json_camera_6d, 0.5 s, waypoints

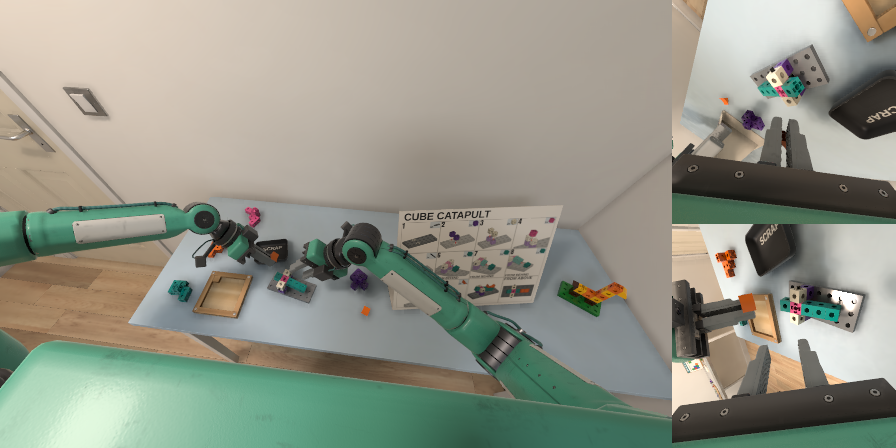R -93 123 631, -71 39 58, 69 52 50, 32. L -189 101 681, 59 56 58, -39 -44 81, 6. Base. Head 6 50. Camera 1487, 0 -64 -77
{"right": {"position": [-0.093, 0.123, 0.631], "rotation": [0.108, -0.762, 0.639, 0.694, 0.518, 0.500], "gripper": 0.032}, "left": {"position": [-0.189, 0.101, 0.681], "rotation": [-0.706, 0.707, 0.044, -0.386, -0.435, 0.814], "gripper": 0.006}, "base": [0.000, 0.000, 0.000], "head": [0.110, 0.873]}

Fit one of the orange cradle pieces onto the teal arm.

{"right": {"position": [-0.094, 0.126, 0.634], "rotation": [0.110, -0.766, 0.633, 0.694, 0.515, 0.503], "gripper": 0.032}, "left": {"position": [-0.145, 0.142, 0.665], "rotation": [-0.721, 0.429, 0.545, 0.062, -0.743, 0.667], "gripper": 0.000}, "base": [0.000, 0.000, 0.000], "head": [0.110, 0.873]}
